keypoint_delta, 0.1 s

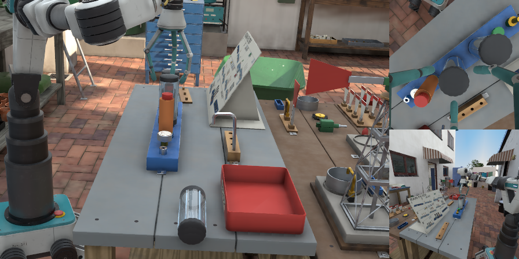R -55 377 1421, 0 100 -1, 92 1 38, 82, tips 0 -48 199, 41 24 199, -41 24 199. Base. Camera 574, 2 36 93, 100 -6 0

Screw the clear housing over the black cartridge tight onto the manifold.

R500500500506501503494501498t500506500i495497500m505497500 B500500500
